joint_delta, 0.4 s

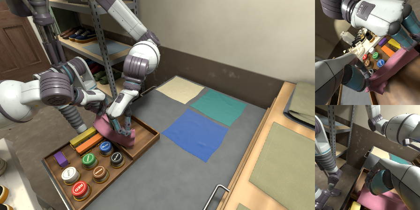R joints 2 43 -27 131 62 -74 -31, 289 -106 129, -19 3 -98, 20 98 -1, 0, tips 23 66 148, 30 81 153, 6 65 152. L joints 42 26 -63 109 54 -62 -42, 478 -119 129, 25 -5 -97, 20 98 0, 0, tips 24 -56 152, 30 -76 153, 6 -61 155. Torso joints 562. Base. Camera 804 -412 606, -39 66 -64, 87 50 -2

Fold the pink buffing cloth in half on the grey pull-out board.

R506461462478436517493500t500506497i500494498m500499499 L494523504468553512458501t500481491i499510497m500509495 B500500500
